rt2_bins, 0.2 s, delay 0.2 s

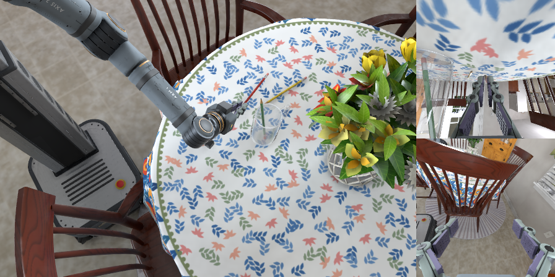R 599 -325 263, 30 82 -48, 95 -19 26, 106. L 349 581 46, -22 78 -59, -95 -32 -7, 6. Camera 716 248 997, -33 19 -93, 56 83 -3

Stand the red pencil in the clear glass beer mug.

0 128 128 128 128 128 128 0 131 126 151 137 77 163 255
